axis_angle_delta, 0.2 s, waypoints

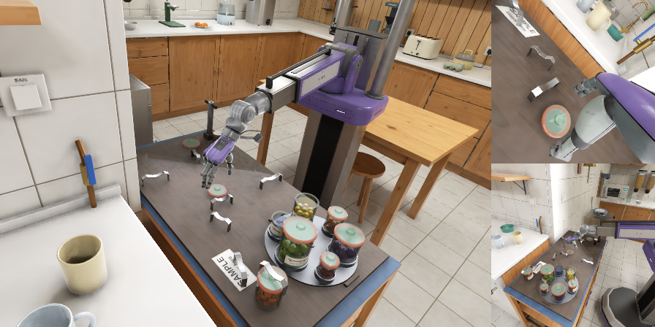R 740 -23 75, -1 0 -100, 100 0 -1, 93, tips 15 -9 122, 24 103 119, 6 105 123, -9 31 78, -19 32 70. Base. Camera 1367 521 674, -69 -49 -54, -63 77 11

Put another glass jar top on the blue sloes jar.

position: 0.0 0.0 -0.7; thumb: 0.0 0.3 0.0; index: 0.0 -0.3 0.1; middle: 0.0 -0.4 0.0; ring: 0.0 0.0 -0.1; little: 0.1 0.0 0.0
